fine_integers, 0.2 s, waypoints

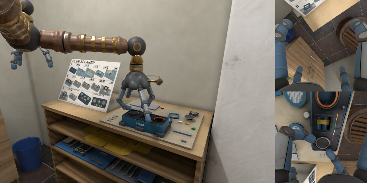R 599 -298 78, 1 0 -100, -60 80 -1, 46, tips 0 -33 163, 145 0 158, 0 33 163, -145 0 158. L 609 297 262, 0 0 -100, 0 -100 0, 195, tips 0 110 179, 110 0 179, 0 -110 179, -110 0 179. Camera -52 -509 373, 91 29 -29, 30 -95 1
59933,-29789,7761,-9843,29785,-80,4587,0,-3269,16272,14466,-16,15829,-3,3279,16258,-14480,-15,15832,60945,29690,26158,31411,8,-24,19540,0,10976,17882,10985,0,17878,0,-10985,17878,-10985,1,17878

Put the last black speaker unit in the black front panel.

61582,-33882,8134,-8256,30208,-13,4592,0,-3197,16277,14517,-17,15746,-3,3292,16251,-14579,-15,15725,60939,29686,26160,31419,8,-46,19540,0,10978,17881,10985,0,17878,0,-10986,17877,-10985,1,17878
